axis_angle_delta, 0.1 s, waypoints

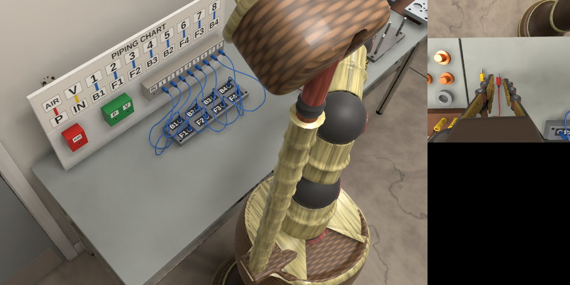R 464 -419 66, 0 0 -100, -27 96 0, 23. Base. Camera -272 497 1287, 48 -30 -83, -50 -86 2

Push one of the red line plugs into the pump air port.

position: -0.2 -0.2 -0.2; rotation: -0.95 -0.14 0.26 0.4
base: 0.0 0.0 0.0
